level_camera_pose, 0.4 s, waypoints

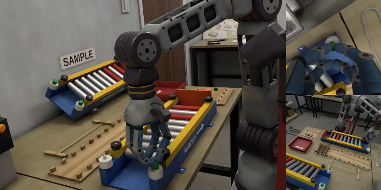R -19 339 594, 1 100 -2, -83 0 -55, 3, tips 19 -10 145, 18 9 146, -18 5 147, -18 -6 147. Camera 434, -3 30 95, 99 10 0
R495585399501600498417500445003t500500500i500500500m500500500r500500500

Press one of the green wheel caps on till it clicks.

R495589399501600500417500445000t500504499i500490497m500492496r500507496
